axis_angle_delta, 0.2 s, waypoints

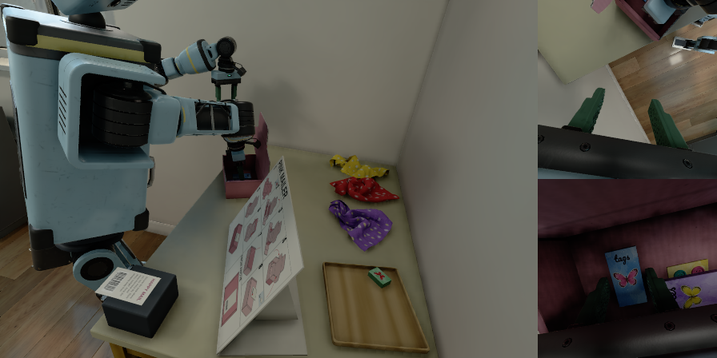R 491 74 18, 13 -6 -99, -44 -90 0, 47. L 528 251 269, -2 -1 -100, -100 0 2, 58. Base. Camera -113 -838 652, 55 66 -51, 79 -61 7

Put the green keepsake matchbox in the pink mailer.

right position: -0.1 -0.1 3.4; rotation: -0.22 -0.98 0.00 1.3
left position: 0.0 0.0 0.0
base: 0.0 0.0 0.0
